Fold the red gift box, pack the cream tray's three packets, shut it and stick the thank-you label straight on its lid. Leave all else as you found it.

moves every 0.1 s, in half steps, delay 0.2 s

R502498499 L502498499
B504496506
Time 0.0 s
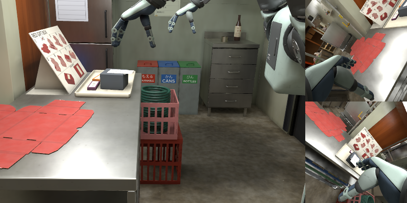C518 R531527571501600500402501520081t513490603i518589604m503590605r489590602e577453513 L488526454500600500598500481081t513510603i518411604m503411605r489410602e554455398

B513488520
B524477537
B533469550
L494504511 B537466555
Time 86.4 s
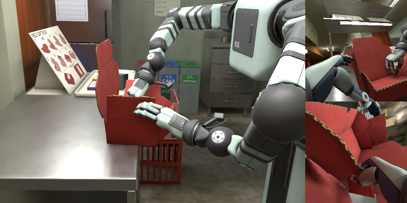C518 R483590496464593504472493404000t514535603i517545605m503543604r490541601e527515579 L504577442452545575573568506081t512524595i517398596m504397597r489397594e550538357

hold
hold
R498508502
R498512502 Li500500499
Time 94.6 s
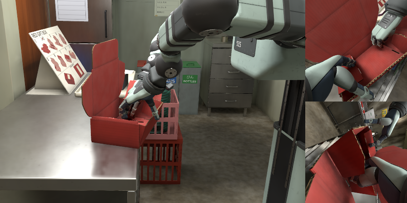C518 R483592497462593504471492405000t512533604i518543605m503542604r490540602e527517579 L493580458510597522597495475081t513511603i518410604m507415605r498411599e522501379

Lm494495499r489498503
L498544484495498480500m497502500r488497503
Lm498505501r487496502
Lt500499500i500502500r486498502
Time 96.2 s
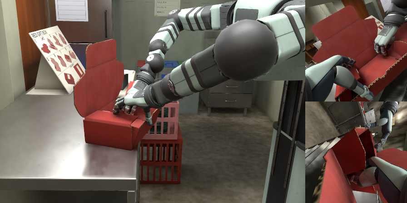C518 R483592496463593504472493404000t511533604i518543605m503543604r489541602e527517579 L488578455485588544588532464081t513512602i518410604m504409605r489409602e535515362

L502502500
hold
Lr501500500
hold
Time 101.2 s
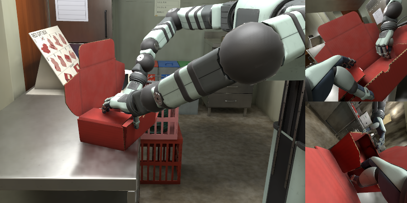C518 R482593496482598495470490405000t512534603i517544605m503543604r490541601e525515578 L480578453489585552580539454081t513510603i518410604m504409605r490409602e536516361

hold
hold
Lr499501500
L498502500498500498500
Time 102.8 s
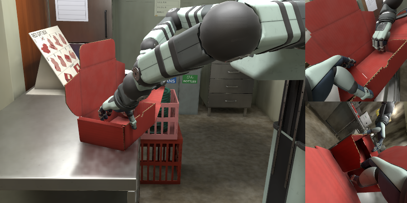C518 R482593496482598495470489405000t512535603i517545605m503543604r490541601e525515578 L478581452511591539582514445081t513508603i518410604m504409605r490408601e529509368

hold
L498508498491498491500r498504501
L496514497480496485500
L494514497476496485500
L495512495474494485500t499499500
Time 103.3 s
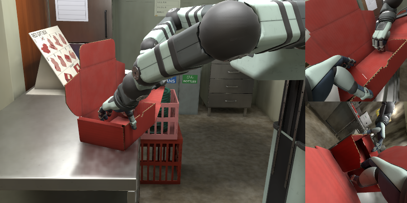C518 R482593496482598495470490405000t512535603i517545605m503543604r490541601e525515578 L478582452513592537583511445081t513508603i517410604m504409605r489408601e528509369

L497512492472494488500r497503502
L495512493472494490500r496504502
L497512492481494492500
Lr495506502
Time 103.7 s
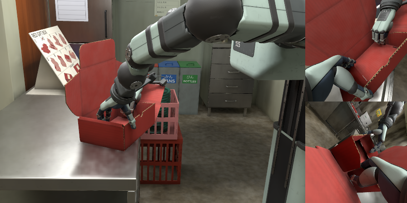C518 R482593496482598495470489405000t512535603i517545605m503543604r490541601e525515578 L478583451520596521585494447081t513508603i518410604m504409605r492407601e523502377

hold
L499506494r495506502
Lr495507502
Lt500499501
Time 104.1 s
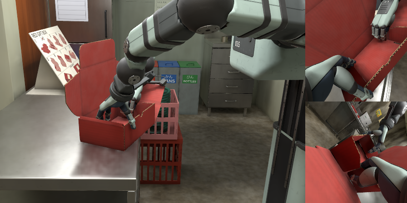C518 R482593496482598495470489405000t512535603i517545605m503543604r490541601e525515578 L478584451522597514585488449081t513508603i518410604m504409605r490407601e521500381

hold
hold
hold
Lr497506501
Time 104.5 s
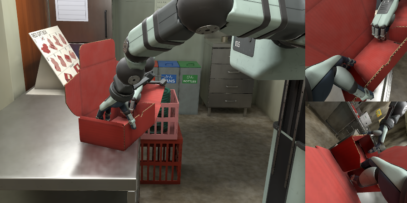C518 R482593496482598494470489405000t512535603i517545605m503543604r490541601e525515578 L477584451522597513585487449081t513510603i517410604m504409605r489409602e521500381

L497504496497500496500t499500500i500497498m500497498r497502500
L494500497493500491500t499499500
L494496497490500487500t499495500i500501500m500501500r498505501
L497496496490500487500t499498500i500497498m500499499r498501500
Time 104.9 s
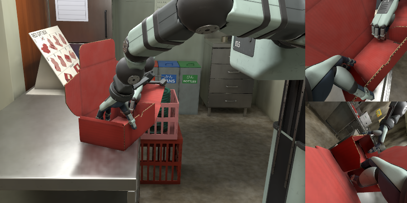C518 R482593496482598495470489405000t512535603i517545605m503543604r490541601e525515578 L477584451523596513585486449081t513511603i518410604m504409605r489410602e521500381

L503498494490500487500t499497501i500499500m500502502r498503501
L505498493490500487500t499502500i500494497m500498499r498499499
L505498491488506487500t500504499i500494497m500498499r498499499
L500498488487518492500t500510496i500492496m500494496r498497498
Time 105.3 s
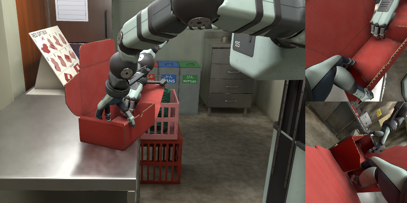C518 R482593496483598494470489405000t512535603i517545605m503543604r490541601e525515578 L477583451532595506583475449081t512509603i517411604m504408604r489409601e519497387

L494498485487528494500t500511494i500492495m500492495r498495497
L492498483487532494500r498494496
L492496483487532494500r497492495
L490496485487532496500t501502499r497492495
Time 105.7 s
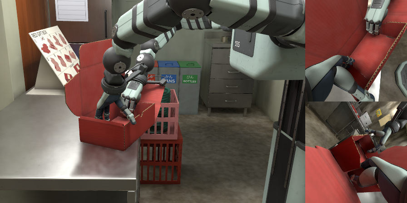C518 R482593496482598495470489405000t512535603i517545605m503543604r490541601e525515578 L478582448538592493574466442081t512517600i517403600m504403601r490406599e517494392

L490498485490532497500t501498501i500501500m500501500r499499500
L492500485494534501500t501494503i500505502m500503501r500502502
L492502487497534504500t500485506i500509504m500505502r500505504e498500512
L492502489497534506500t501475507i500514505m500508502e499500508
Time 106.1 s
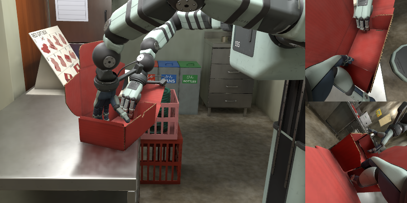C518 R482593496482598495470489405000t512535603i517545605m503543604r490541601e525515578 L476581445537590476557458429081t513521597i517400598m504399599r489398594e516492400

L491502491499534506500t501470505i500516505m500509502
L491502491499534506500t501475503i500514504m500508502
L492504489501534506500t499519495i500493499m500499502r499505503
L494504485505534507500t499525496r499506503
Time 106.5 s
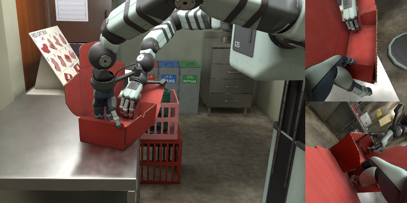C518 R482593496482598495470489405000t512535603i517545605m503543604r490541601e525515578 L473581442524591465535459416068t514493605i517417604m504409601r490401597e515490403

L494504483507532507500i500491499r499503502
L492506489509530507500t500506499m500502502r500506503
L492506497511530507500t500495501i500503501m500502501r500509504
L492508501513532508500t500492502i500505501m500503501r500503501
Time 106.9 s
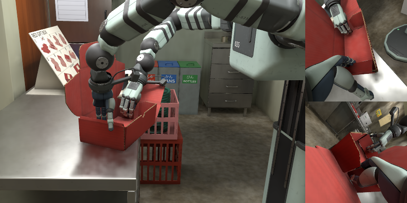C518 R482593496483598494470489405000t512535603i517545605m503543604r490541601e525515578 L472582440511593464517463409081t513512602i517408603m504407603r490403598e516490402

L492508497513532508500t500493502i500504501m500502501r500502501
L493508491515530506500r500501500
L493508491517530504500t500497501i500502501m500503501r500501500
L494510497517532504500t500497501i500502501r500501500
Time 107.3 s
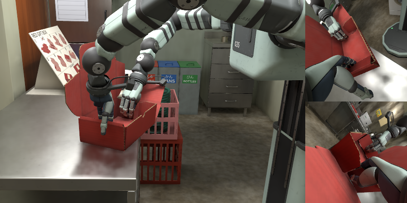C518 R482593496482598495470489405000t512535603i517545605m503543604r490541601e525515578 L469583440498596472497472404081t513507604i517413604m504409604r490407600e516491399

L494512503519532504500t500494502i500506502m500508501
L494514503520530501500i500506502r500499500
L494510501516524500500t500495501i500506501
L498506498508512501500
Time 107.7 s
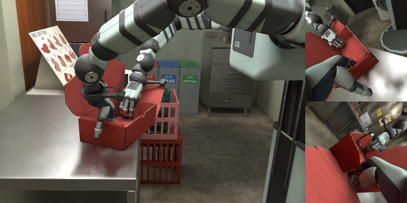C518 R482593496482598495470489405000t512535603i517545605m503543604r490541601e525515578 L468585440490599487474484405077t513503605i517414605m504412605r490408601e516495397

Lr500501500
Lm500501500
Lt500499500m500502500
Li500504501
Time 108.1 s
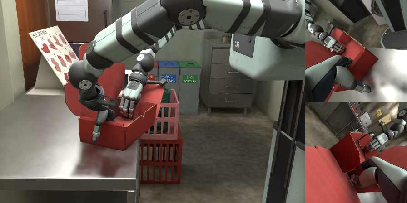C518 R482593496483598494470489405000t512535603i517545605m503543604r490541601e525515578 L467587441488599496464492407069t513498606i517417606m503416606r490407601e515498397

Lr500499500
hold
L497502490
L491502477
L491502477502502498500r500501500
L497502490
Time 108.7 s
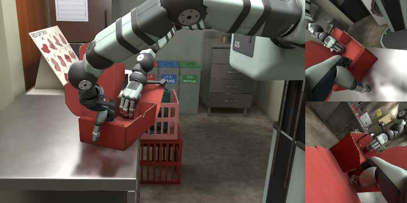C518 R482593496482598494470489405000t512535603i517545605m503543604r490541601e525515578 L467587440488599496464492407067t513497606i517417606m503417605r490407601e515498397

L500504502502500500500
L503504506502500500500r500499500
L505504507502500500500r500499500
L505504509502502500500
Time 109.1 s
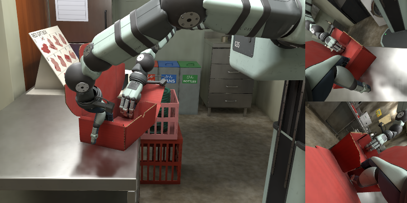C518 R482593496482598494470489405000t512535603i517545605m503543604r490541601e525515578 L466587439489599498463494407067t513497606i517417606m503417605r490408601e515499397

L503504510502502498500r500501500
L504504512504500497500
L504504512
L505504509502502500500r500499500
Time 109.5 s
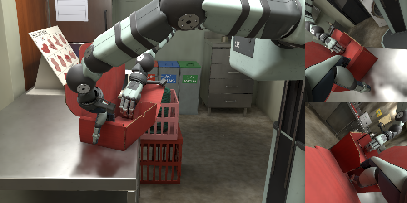C518 R482593496482598495470489405000t512535603i517545605m503543604r490541601e525515578 L467588441490600499462495408065t513497606i517420606m503418606r490408601e515500397

L505504509502502500500t500499500
L506504511502502500500t500498500i500502500m500501500
L503502510502502500500t500497500i500503500r500501500
L503502506504500499500t500496500i500503500m500502500
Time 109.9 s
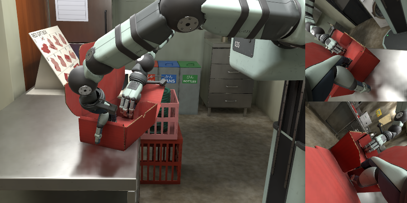C518 R482593496482598495470489405000t512535603i517545605m503543604r490541601e525515578 L468589443491600501462497408064t513497606i517421606m503418606r490407601e515501397

L501504504t500495500i500503500m500503500
L501504504502500498500t500494500i500504500m500503500
L500504502502502500500t500501500i501500500m500501500r500499500
L500504498t500503499i501500500m500501500
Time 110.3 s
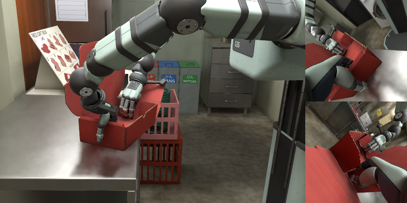C518 R482593496482598495470489405000t512535603i517545605m503543604r490541601e525515578 L469589445491600503461499408057t513492606i517424606m503421606r490408601e515502397

L497506496t500503499
L496506497500500502500
L497504496503500510500t500499500i500502500m500501500r500501500
L499504496509500519500i500503500m500502500
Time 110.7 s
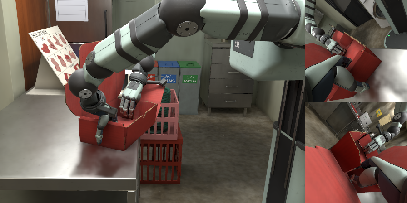C518 R482593496482598495470489405000t512535603i517545605m503543604r490541601e525515578 L468590445491600504461500408058t513493605i518424606m504422606r490407601e514503398

L499502496511500523500e513502458
L499502496511500525500t500499500r500499500
L497502496510500527500m500501500
L498500498509498525500i499503500
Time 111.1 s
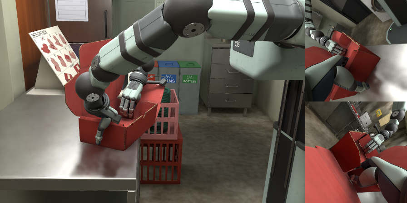C518 R482593496482598495470489405000t512535603i517545605m503543604r490541601e525515578 L468591445478597510460500408055t513492606i518424606m504424606r490408601e516503392

L500500498509498519500m500501500r500501500
Lt500499500
hold
Li500503500m500501500r500499500
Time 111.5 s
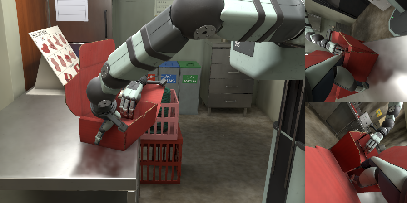C518 R482593496482598495470489405000t512535603i517545605m503543604r490541601e525515578 L467590445462591516461500408054t513491606i518425606m504424606r490408601e519503384

Li500504500
hold
Lt500499500r500501500
Lm500501500
hold
Lr500499500
Lt500499500i500504500
Lt500499500
Lt500499499m500501499r500501500
Lt500499499i500504500
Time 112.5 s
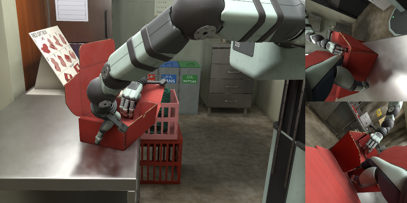C518 R482593496482598495470489405000t512535603i517545605m503543604r490541601e525515578 L467591445462591516461500408052t513490606i518426606m504426606r490407601e519503384

Lt500499499m500501500
Lt500497499i500506499m500503500r500499500
Li500507499
Lt500497500i500507500m500504500
Lt500496500i500507500m500504500r500501500
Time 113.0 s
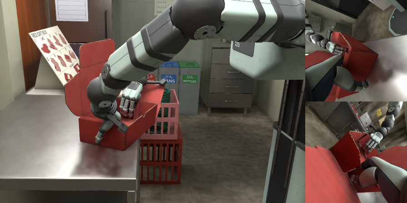C518 R482593496482598495470489405000t512535603i517545605m503543604r490541601e525515578 L467591445462591516461500408048t513488604i518427606m504428605r490408601e519503384

Li500507500
Lt500497500i500507500m500503500
Lt500497500i500507500m500503500
Lr500499500
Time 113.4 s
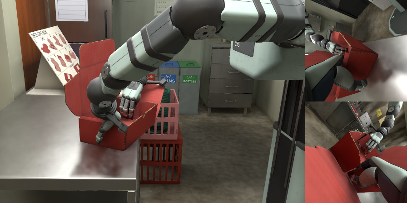C518 R482593496482598495470489405000t512535603i517545605m503543604r490541601e525515578 L467591445462591516461500408040t513484604i518431605m504432605r490408601e519503384

Lt500497500i500507500m500503500
Lt500496499i500508499m500503500
Lt500495499i500509499m500504500r500501500
Lt500494498i499510498m500504499
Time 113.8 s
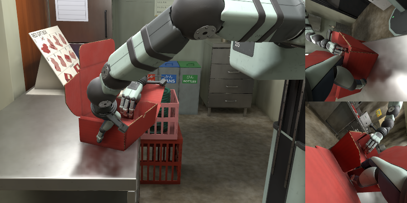C518 R482593496482598494470489405000t512535603i517545605m503543604r490541601e525515578 L467591445462591516461500408034t514481604i518433606m504435605r490407601e519503384

Lt500494499i499510499m500504499
Lt500493499i499510499m500504499
Lt500494499i500510499m500504500
Lt500492498i500511498m500505499
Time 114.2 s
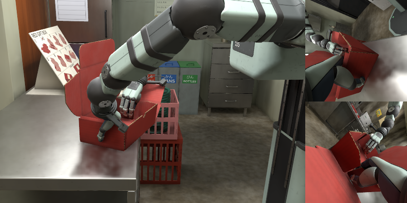C518 R482593496482598494470489405000t512535603i517545605m503543604r490541601e525515578 L467591445462591516461500408026t514475603i517436605m504438605r490409601e519503384

Lt501491497i500512497m500505499
Lt501490497i500512497m500505499
Lt501489497i500512497m500505499
Lt501488496i499512497r500501500
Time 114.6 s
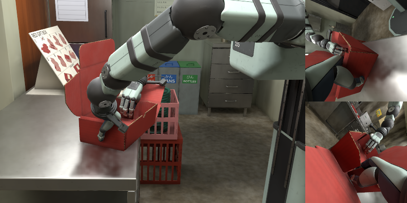C518 R482593496483598495470489405000t512535603i517545605m503543604r490541601e525515578 L467591445462591516461500408021t513473603i518439605m504440605r490409601e519503384

Lt501487496i499513497m500505499
Lt501486495i499514497m500506499
Lt502485494m500506498r500507502
Lt501489497i500510498m500504499r500505502
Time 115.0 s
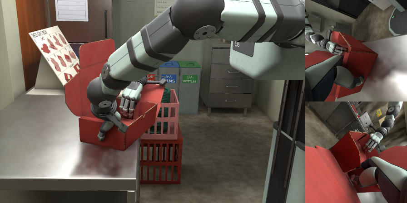C518 R482593496483598495470489405000t512535603i517545605m503543604r490541601e525515578 L467591445462591516461500408019t513472603i517440605m504441605r490409601e519503384

Lt500497499i500502499m500501499r500501500
Lt500501500i500499500m500499500r500495499
Lt500501500i500499500m500499500
Lt500501500m500499500r500496499
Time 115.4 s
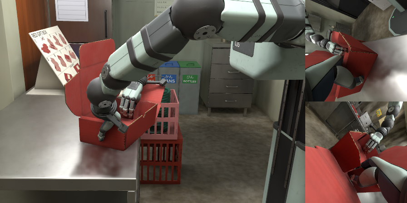C518 R482593496483598495470489405000t512535603i517545605m503543604r490541601e525515578 L467591444462591516461500408019t513472603i518441605m504442605r490414602e519503384

Lr500499499
Lt500499500i500505499m500502499r500505501
Lt501486496i500512497m500506498r500508501
Lt503475489i499519494m500510497r500511501
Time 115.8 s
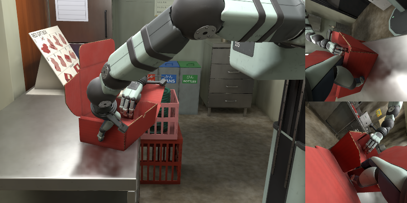C518 R482593496482598495470489405000t512535603i517545605m503543604r490541601e525515578 L467591445462591516461500408023t513474603i518438606m504439605r490409601e519503384

Lt503473487i499520494m500510497r500511500
Lr500511500
Lm500507498r500511500
Lt504477489i500516495m500508498r500511500
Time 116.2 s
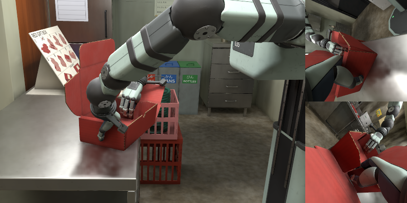C518 R482593496483598495470489405000t512535603i517545605m503543604r490541601e525515578 L467591444462591516461500408013t513469602i517444604m503444604r490420602e519503384

Lt504477489i500517494r500512500
Lt504476488m501509497r500512500
Li499517494r500512500
Lt502482492i499512496m500506498r500506500
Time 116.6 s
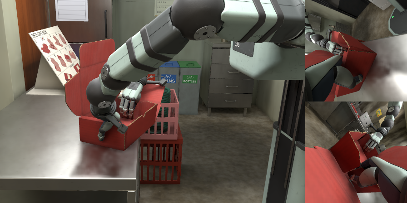C518 R482593496482598495470489405000t512535603i517545605m503543604r490541601e525515578 L467591444462591516461500408011t513468602i518445605m503445604r490434602e519503384

Lt501495498i499503499m499501499r500497500
Lt500501500i500499500m499499500r500491500
hold
Lt500499500i501500500m500499500r500494500
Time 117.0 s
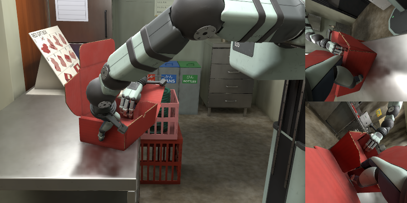C518 R482593496482598495470489405000t512535603i517545605m503543604r490541601e525515578 L467591444462591516461500408011t513469602i518445605m503445605r490443602e519503384

Lt500499499i500500499m500499500
Lt500499499i500499500m500498500r500497500
Lr500499500
Lt499505502i499498501m501501501r500502500
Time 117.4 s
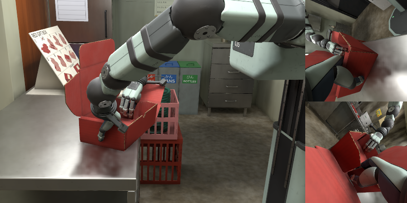C518 R482593496482598495470489405000t512535603i517545605m503543604r490541601e525515578 L467591444462591516461500408017t513473603i519442605m503443605r490434602e519503384

Lt499506502i499499500m501504500r500505500
hold
Lt501495499i499505499m500502499r500506500
Lt502480494i499512497m500504498r500508500
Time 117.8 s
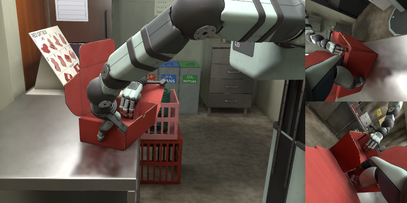C518 R482593496482598495470489405000t512535603i517545605m503543604r490541601e525515578 L467591445462591516461500408022t513477604i518440605m504443605r490435602e519503384

Lt504469487i499518495m500508497r500509500
Lt503472486i500517494m500509496
Lt504474487i500516494m500509497r500505500
Li500515494m500508497r500504500
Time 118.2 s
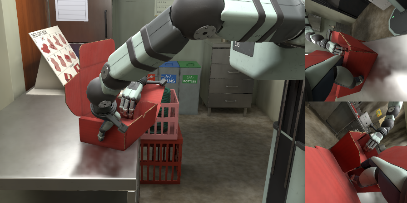C518 R482593496483598495470489405000t512535603i517545605m503543604r490541601e525515578 L467591444462591516461500408012t513470603i517446604m504446604r490443602e519503384

Li499515494m500508497
L503498506t504476488i499515494m500508497r500503500
Lr500505498
hold
R503524508503498496500 L501498506500500500500
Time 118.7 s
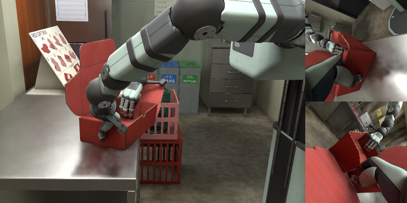C518 R482593496482598495470490405000t512535603i517545605m503543604r490541601e525515578 L467591444462591516461500408006t513468602i517449604m503449604r489449602e519503384

R487514510503490496500 L502498502500492500500
R469506510504480497500 L502496500502482500500
R451502509502472498500 L502496498502472500500
R440500506502468498500 L501498496500468500500
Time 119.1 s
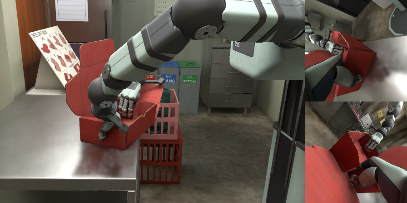C518 R480593496484599495475491404000t513535603i518545606m503543604r490541601e524515577 L467591444462591514465500406005t513467602i517450604m503449604r489449602e519503383

R438500502502466500500 L503498496500466500500
R441500500500466500500 L506496497500468500500t504476488i499516494m501510497r501505498
R449500499500470500500 L506496499500472502500
R462500499500478500500e466502454 L504498499500478502500
